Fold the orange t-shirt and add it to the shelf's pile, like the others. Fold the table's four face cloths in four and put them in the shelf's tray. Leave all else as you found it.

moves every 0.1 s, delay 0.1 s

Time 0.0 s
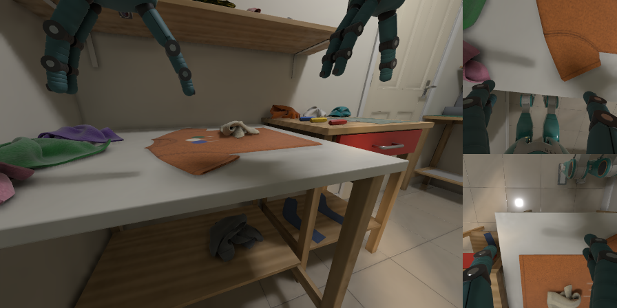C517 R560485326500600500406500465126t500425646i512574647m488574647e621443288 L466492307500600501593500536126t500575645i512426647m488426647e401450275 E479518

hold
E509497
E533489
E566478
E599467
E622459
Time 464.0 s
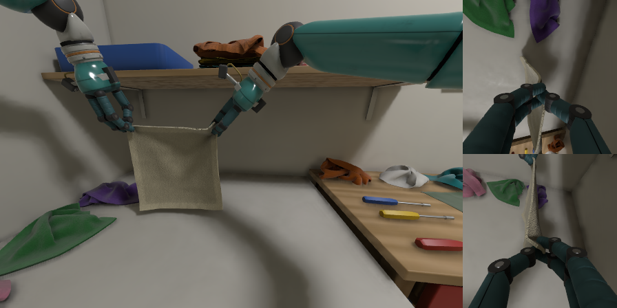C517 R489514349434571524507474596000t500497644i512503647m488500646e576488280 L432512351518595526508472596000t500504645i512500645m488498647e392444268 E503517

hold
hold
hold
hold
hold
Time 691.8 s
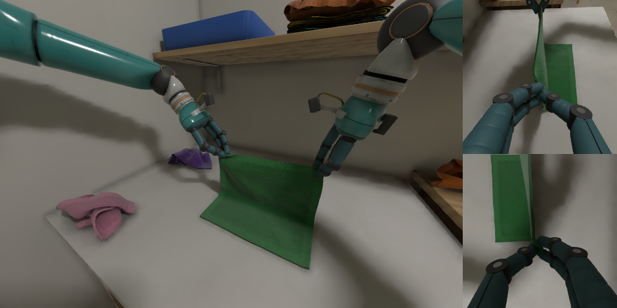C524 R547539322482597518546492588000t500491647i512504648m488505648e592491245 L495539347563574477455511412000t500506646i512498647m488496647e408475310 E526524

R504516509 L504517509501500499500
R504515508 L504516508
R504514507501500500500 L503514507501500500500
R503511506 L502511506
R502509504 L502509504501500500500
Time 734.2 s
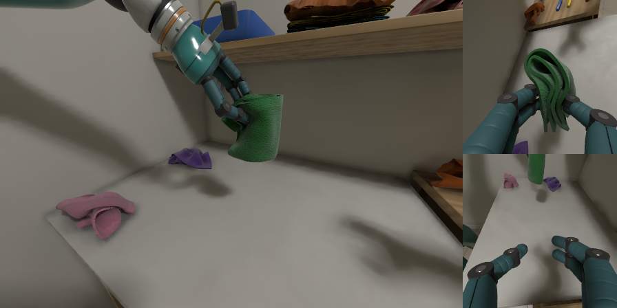C524 R587520280434558547551489585035t500473645i512525646m488526646e622496178 L507504329567568529481554418009t500531644i512505644m488505644e393464303 E526524

L493485509510496506500
L493485509510496506500
L494486509511495506500
L495486508511495506500
L495487506510495506500
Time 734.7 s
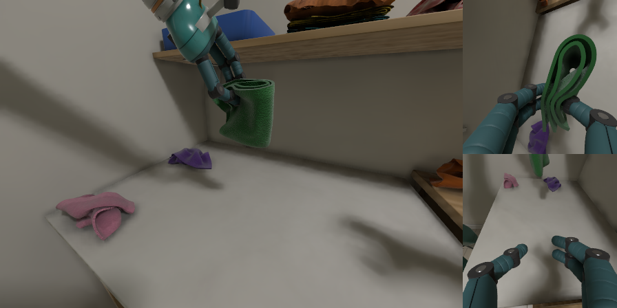C524 R587520280434558547551489585035t500473645i512525646m488526646e622496178 L503496335556567549481567429008t500531644i512505644m488505644e396461304 E526524

L496488505510496506500
L496490504510496507500
L496492503510498507500
L497492502509500507500
L498493501507504508500
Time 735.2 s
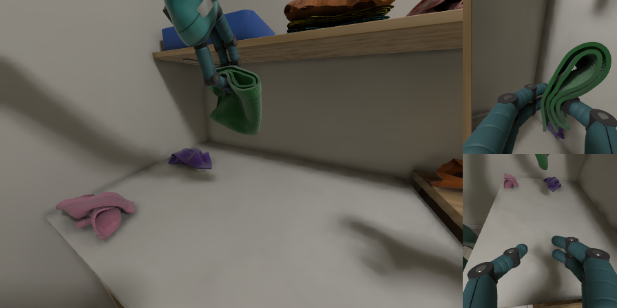C524 R587520280434558547551489585035t500473645i512525646m488526646e622496178 L500490338545563564476577441008t500531644i512505644m488505644e400459306 E526524

L498494501506507509500
L497495502505508509500
L497494502505508508500
L497494501505508508500e497490496
L498495500505508509500
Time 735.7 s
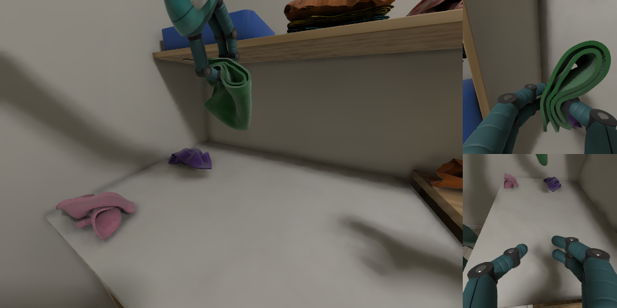C524 R587520280434558547551489585035t500473645i512525646m488526646e622496178 L499486338543562565457578454008t500531644i512505644m488505644e399455305 E526524

L498494501505508509500
L498496501505508509500
L498495500505508509500
L498495500505508509500
L498496501505508509500
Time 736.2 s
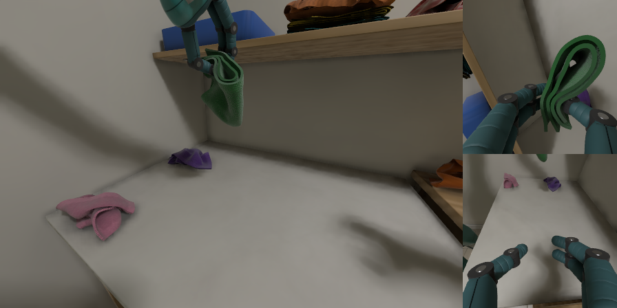C524 R587520280434558547551489585035t500473645i512525646m488526646e622496178 L498484339542563565438572470008t500531644i512505644m488505644e399452304 E526524

L499496501505508508500
L499496500505508508500
L498496500505508509500
L498496500505508509500
L499496500505508509500
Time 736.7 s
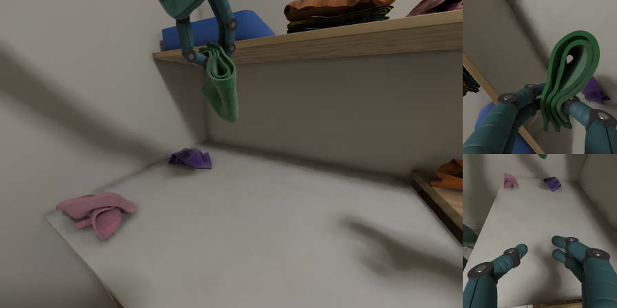C524 R587520280434558547551489585035t500473645i512525646m488526646e622496178 L497482339541564565423563487008t500531644i512505644m488505644e398450303 E526524

L499496500505508509500
L499496500505508509500
L499496500505508508500
L498497500505508508500
L498497501505508509500
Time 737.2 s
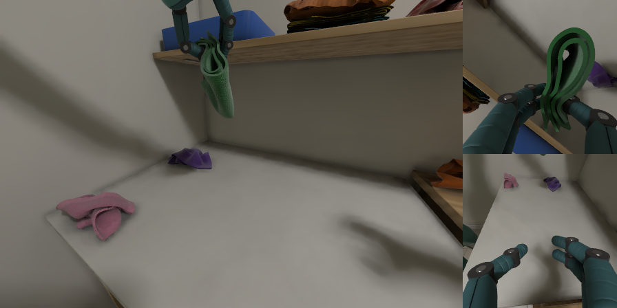C524 R587520280434558547551489585035t500473645i512525646m488526646e622496178 L496480339541564565414550505008t500531644i512505644m488505644e398448302 E526524

L499497501505508509500
L499497500505508509500
L499496500506508509500
L499496500506508509500
L498496500505508508500
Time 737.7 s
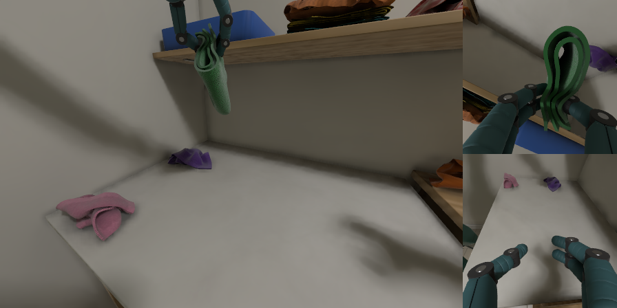C524 R587520280434558547551489585035t500473645i512525646m488526646e622496178 L495478339540564566408533523008t500531644i512505644m488505644e398446302 E526524

L498496500505508508500
L499497500505507508500
L500498500503505505500
L500499500501502502500
hold
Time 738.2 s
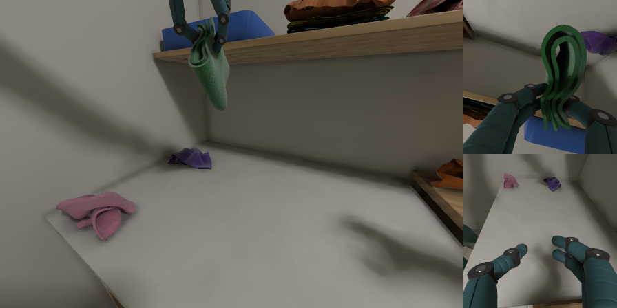C524 R587520280434558547551489585035t500473645i512525646m488526646e622496178 L495476339539564566409519536008t500531644i512505644m488505644e397445301 E526524

hold
hold
hold
hold
L500498500502503504500
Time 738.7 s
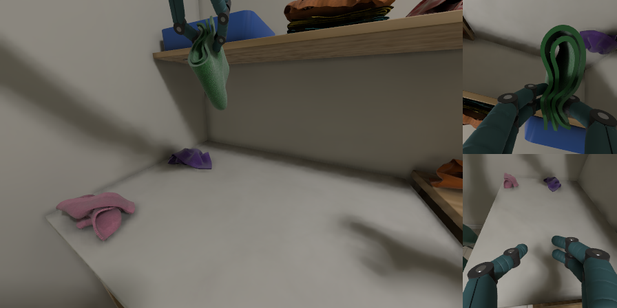C524 R587520280434558547551489585035t500473645i512525646m488526646e622496178 L495476339539564566409519536008t500531644i512505644m488505644e397445301 E526524

L499497500504507507500e501495498
L498496500505508509500
L498496500505508509500
L498496501505508509500
L498496501506508509500
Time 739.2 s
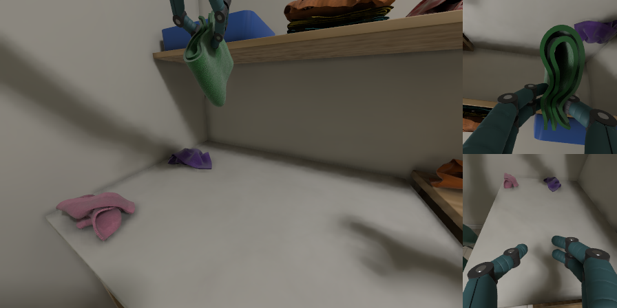C524 R587520280434558547551489585035t500473645i512525646m488526646e622496178 L494475339538564566412503548008t500531644i512505644m488505644e397443301 E526524

L498496500506507509500
L498496500505507509500
L499496500505508509500
L498497501506507509500
L498497500506507509500
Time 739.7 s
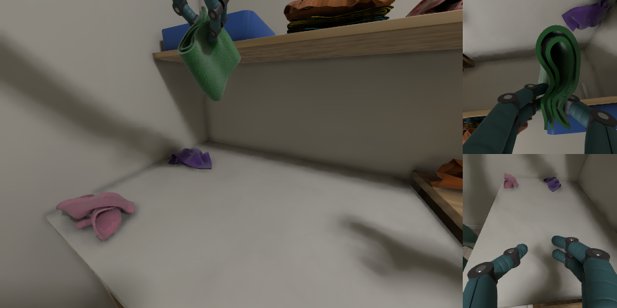C524 R587520280434558547551489585035t500473645i512525646m488526646e622496178 L493472339537564568421483559008t500531644i512505644m488505644e397442300 E526524

L498497500505508509500
L498496500505508509500
L498497501506507509500
L499497500506507509500
L499497500505508509500
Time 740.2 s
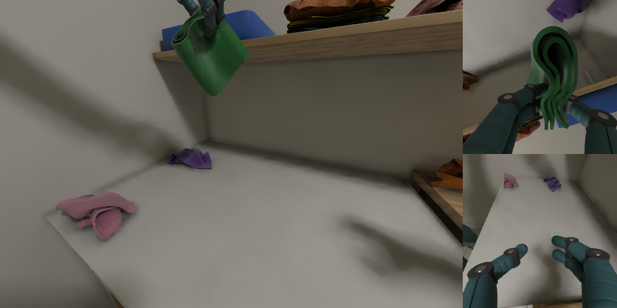C524 R587520280434558547551489585035t500473645i512525646m488526646e622496178 L492471340535562570435463566008t500531644i512505644m488506644e397441300 E526524

L499497500505508509500
L498497501506507509500
L498497500506507509500
L498497500505508509500
L498496500505508509500e498494496
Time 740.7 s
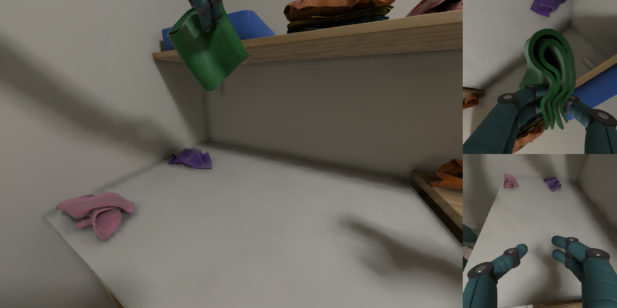C524 R587520280434558547551489585035t500473645i512525646m488526646e622496178 L491469340535561571452446570008t500531644i512505644m488506644e396440299 E526524

L498496501506507509500
L498496500506507509500
L498497500505508509500
L498496501505508509500
L499496501505507509500
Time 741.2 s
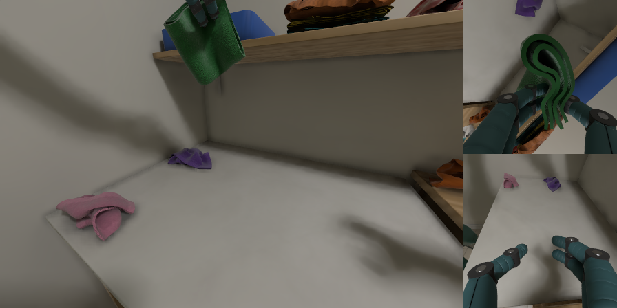C524 R587520280434558547551489585035t500473645i512525646m488526646e622496178 L490467340535560572473433569008t500531644i512505644m488506644e395438297 E526524

L499495500506507509500
L499495500506508509500
L498495500505508509500
L498495501505507509500
L498495501506507509500
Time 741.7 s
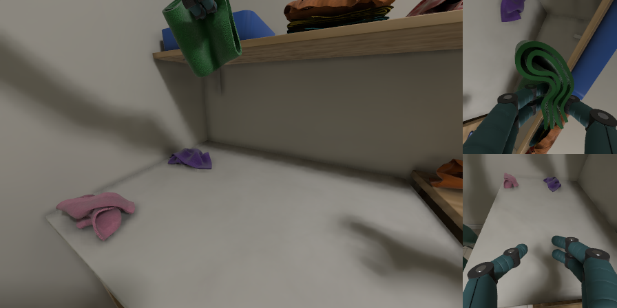C524 R587520280434558547551489585035t500473645i512525646m488526646e622496178 L489464340535558573495423563008t500531644i512505644m488506644e394437296 E526524

L498495501506508509500
L498494500505508509500
L498493500505507509500
L499493501505507508500
L499493501505506507500
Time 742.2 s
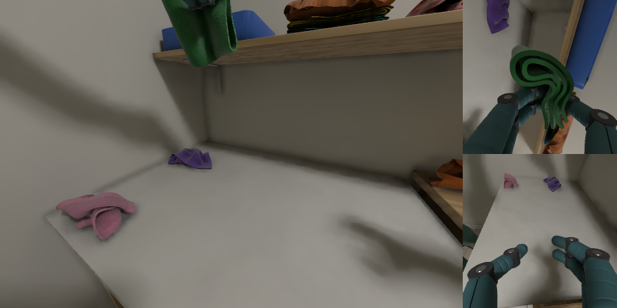C524 R587520280434558547551489585035t500473645i512525646m488526646e622496178 L488461341535556575517418554008t500531644i512505644m488506644e393436295 E526524

L499491501
L500489502
L501487504501500500500
L502485506
L502483508501500499500
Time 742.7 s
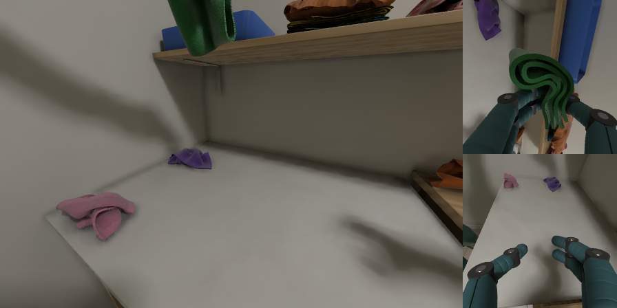C524 R587520280434558547551489585035t500473645i512525646m488526646e622496178 L488455342536555576523416550008t500531644i512505644m488506644e394435295 E526524

L502481508501500499500
L503479509502501499500
L504478511
L504477512501500500500
L504475512e511490502
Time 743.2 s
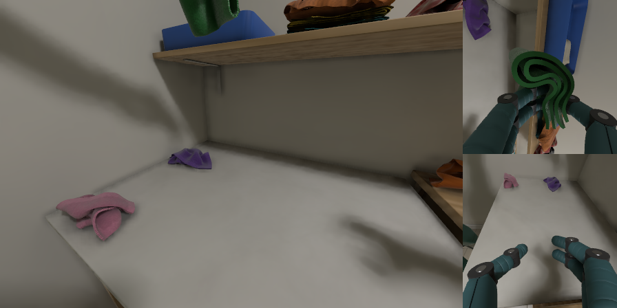C524 R587520280434558547551489585035t500473645i512525646m488526646e622496178 L490444347537553576522415548008t500531645i512505644m488506644e397433296 E526524

L505474512502500499500
L505473512
L505473514
L505473514501500500500
L505474513
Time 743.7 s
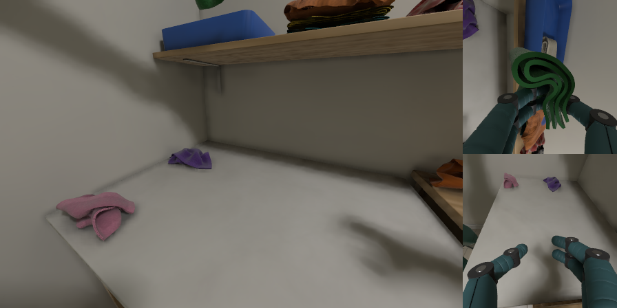C524 R587520280434558547551489585035t500473645i512525646m488526646e622496178 L492429355537551577522414547008t500531645i512505644m488506644e404428298 E526524

L505476511502500499500
L504481509
L502486507
L501493504
hold
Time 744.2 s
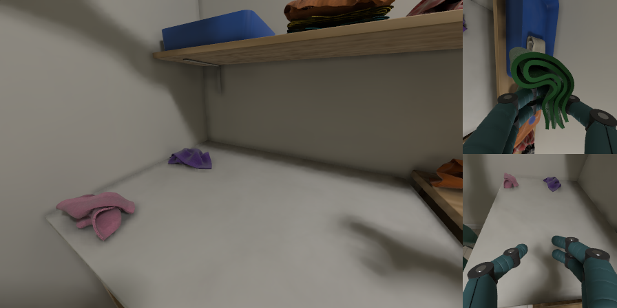C524 R587520280434558547551489585035t500473645i512525646m488526646e622496178 L494419360538550578521413545008t500531645i512505644m488506644e409426299 E526524

hold
hold
L500500500
hold
hold
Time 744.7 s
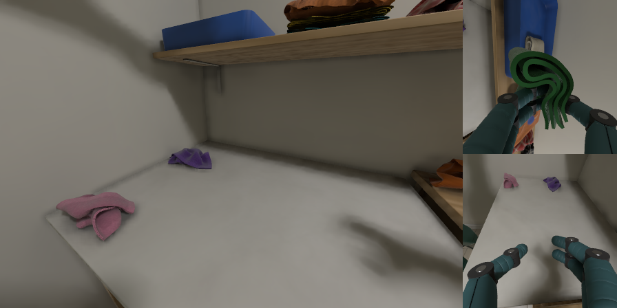C524 R587520280434558547551489585035t500473645i512525646m488526646e622496178 L494419360538550578521413545008t500531645i512505644m488506644e409426299 E526524

hold
hold
hold
hold
hold
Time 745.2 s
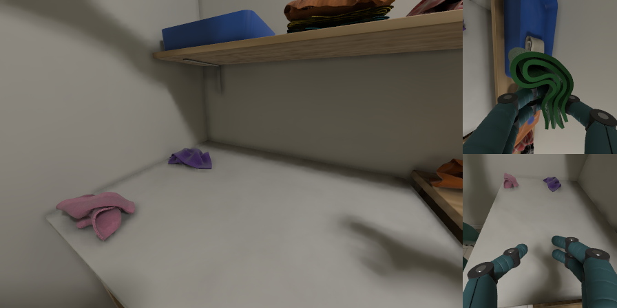C524 R587520280434558547551489585035t500473645i512525646m488526646e622496178 L494419360538550578521413545008t500531645i512505644m488506644e409426299 E526524

hold
B503501500
B513504500
B527509500
R501502504 B540513501
B549515501
B550515500
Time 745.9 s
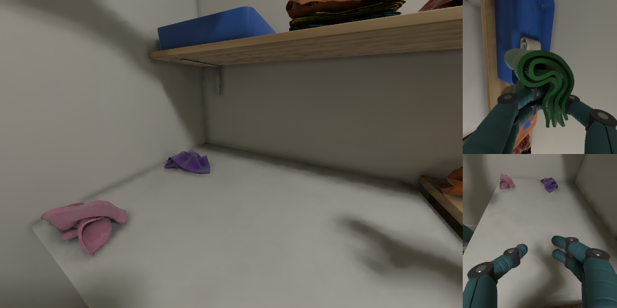C525 R587524287434558548551488585036t500473645i512525646m488526646e621500188 L495423367538550578521413545008t500531645i512505644m488506644e409430310 E526524

B544514500
B532510500
B516505500
hold
hold
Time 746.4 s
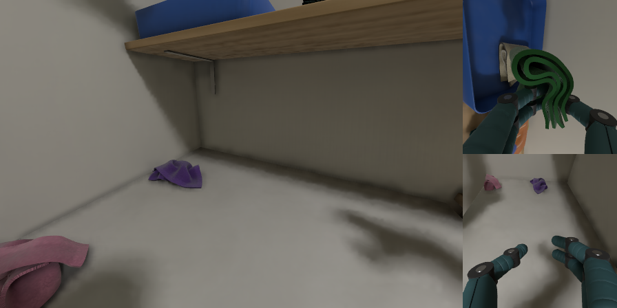C524 R588522280434558547551489585036t500473645i512525646m488526646e622498177 L496422361538550578521413545008t500531645i512505644m488506644e409428299 E526524

hold
hold
hold
hold
hold
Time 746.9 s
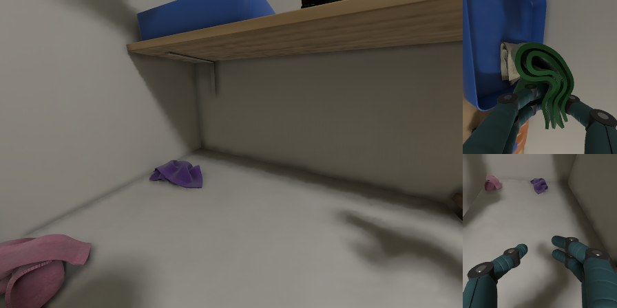C524 R587522281434558547551489585036t500473645i512525646m488526646e621498179 L494421361538550578521413545008t500531645i512505644m488506644e409428300 E526524

hold
hold
hold
L500500500
hold
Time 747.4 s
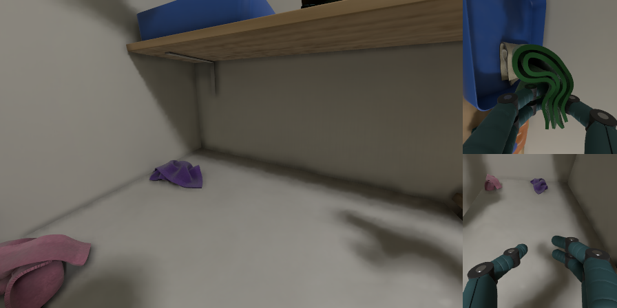C524 R587522281434558547551489585036t500473645i512525646m488526646e621498179 L494421361538550578521413545008t500531645i512505644m488506644e409428300 E526524

hold
hold
hold
hold
hold
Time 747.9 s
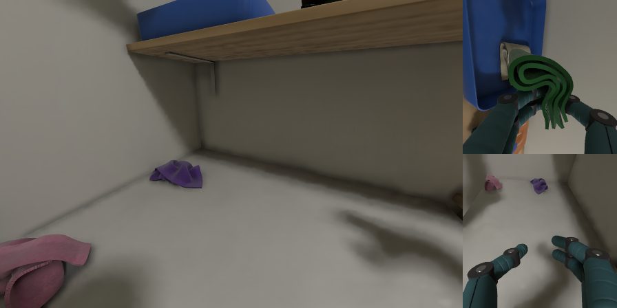C524 R587522281434558547551489585036t500473645i512525646m488526646e621498179 L494421361538550578521413545008t500531645i512505644m488506644e409428300 E526524

hold
hold
L498501504
L496502508500499500500
L494503513
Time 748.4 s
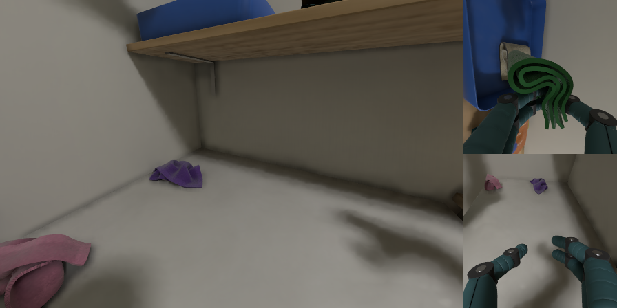C524 R587522281434558547551489585036t500473645i512525646m488526646e621498179 L494421362538550578521413545008t500531645i512505644m488506644e408429300 E526524

L492504516500499500500
L491505519501498500500
L491505520501498500500
L491506520500498500500
L490506520500498500500
